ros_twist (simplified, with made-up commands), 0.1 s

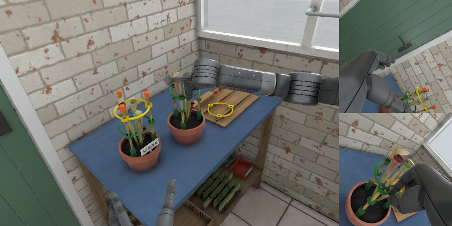R 683 -100 247, 26 -14 -96, 74 -60 28, 0, tips 16 38 124, 17 55 125, 7 46 63, -10 43 56, -22 42 51. L 448 307 304, 81 -57 8, -58 -81 10, 96, tips 15 12 123, 21 -106 124, 4 -106 125, -13 -107 122, -28 -104 102. Base. Camera 192 446 679, 61 -55 -56, -71 -70 -9

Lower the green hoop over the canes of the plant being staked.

right_twist: {linear: {x: 0.000, y: 0.000, z: 0.000}, angular: {x: 0.00, y: 0.00, z: 0.00}}
right_gripper: {position: 0.000}
right_thumb: {thumb_x: 0.000, thumb_y: 0.000, thumb_z: 0.000}
right_index: {index_x: 0.000, index_y: 0.000, index_z: 0.000}
right_middle: {middle_x: 0.000, middle_y: 0.000, middle_z: 0.000}
right_ring: {ring_x: 0.000, ring_y: 0.000, ring_z: 0.000}
right_little: {little_x: 0.000, little_y: 0.000, little_z: 0.000}
left_twist: {linear: {x: 0.000, y: 0.000, z: 0.000}, angular: {x: 0.00, y: 0.00, z: 0.00}}
left_gripper: {position: 0.096}
left_thumb: {thumb_x: 0.000, thumb_y: 0.000, thumb_z: 0.000}
left_index: {index_x: 0.000, index_y: 0.000, index_z: 0.000}
left_middle: {middle_x: 0.000, middle_y: 0.000, middle_z: 0.000}
left_ring: {ring_x: 0.000, ring_y: 0.000, ring_z: 0.000}
left_little: {little_x: 0.000, little_y: 0.000, little_z: 0.000}
cmd_vel: {linear: {x: 0.000, y: 0.000}, angular: {z: 0.00}}
